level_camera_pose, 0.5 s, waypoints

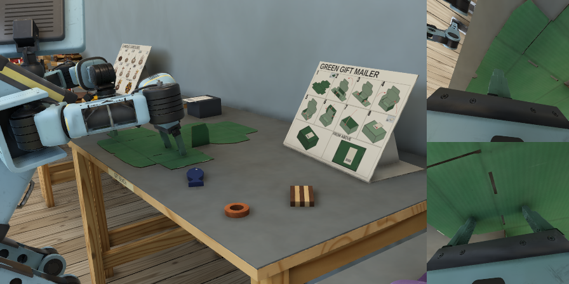R -156 456 1547, 24 96 15, -52 0 85, 100. L -376 417 1645, 9 99 -7, 63 0 78, 0. Base. Camera 473, -2 28 96, 100 6 0
R461614637524596515448500585100 L406604661509599493563500578000 B500500500

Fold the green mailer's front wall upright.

R461618637522596515448499585100 L394610652508599489585499553001
